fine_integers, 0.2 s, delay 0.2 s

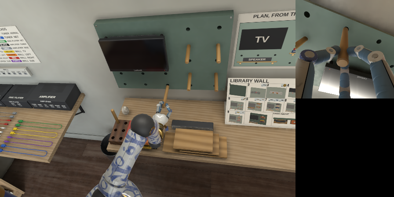R 675 -126 199, 100 -3 3, 2 98 17, 13, tips 0 -17 146, 11 6 146, -12 7 146. Base. Camera -135 -381 1186, 63 27 -73, 20 -96 -18
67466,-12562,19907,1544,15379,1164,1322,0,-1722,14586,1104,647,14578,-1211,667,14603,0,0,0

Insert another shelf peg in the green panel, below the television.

67785,-12406,19994,1548,15366,1162,15,0,225,13555,-997,-853,13078,1021,-899,12997,3,-3,1
